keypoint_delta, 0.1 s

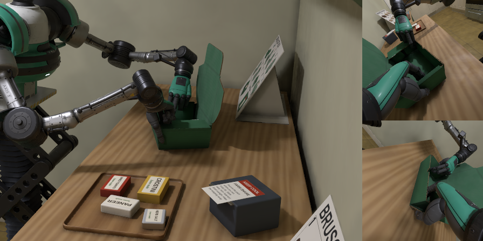R -46 487 1303, 28 96 3, 4 -4 100, 30, tips 15 22 123, 21 62 123, 8 72 124, -10 43 56, -22 42 51. L -27 492 1535, -19 98 -1, 3 2 100, 16, tips 15 -27 125, 23 -59 124, 6 -57 124, -10 -45 57, -22 -42 51. Base. Camera 533, 1 32 95, 100 -2 0

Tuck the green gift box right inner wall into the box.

R504504502492501510492504480t498522494i501502501m498494498r500499500l500500500 L500501501499500481500500512t502482496i500502499m500500500r500501499l500500500 B500500500
